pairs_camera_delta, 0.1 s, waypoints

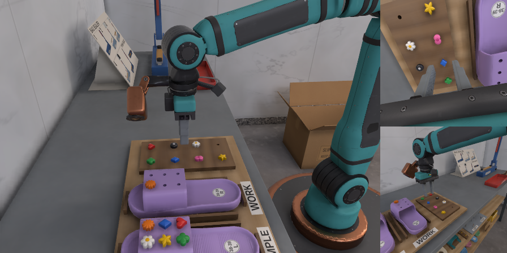R -16 22 748, 0 87 50, 9 50 -86, 34. Camera 512, 0 -86 -50

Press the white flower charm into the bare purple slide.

position x=+23 y=-7 z=+57 rotation rx=+0.5 ry=+0.0 rz=-0.4
